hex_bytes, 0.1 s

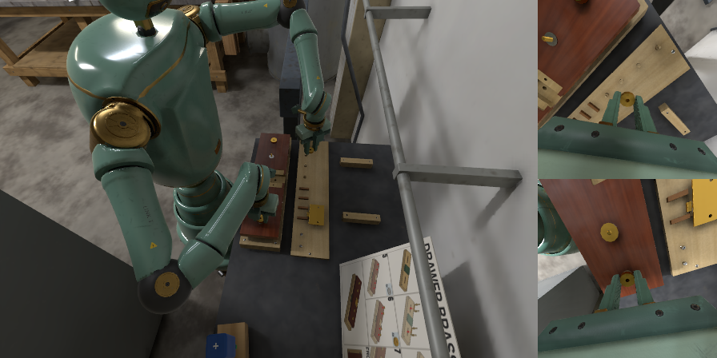R -67 712 355, 0 100 0, 97 0 -24, 24. L 113 706 624, 0 100 0, 90 0 44, 24. Base. Camera 811, -5 82 57, 100 6 0

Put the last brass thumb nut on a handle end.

800800800800800800E3287F76E7D5804803561E32800800800
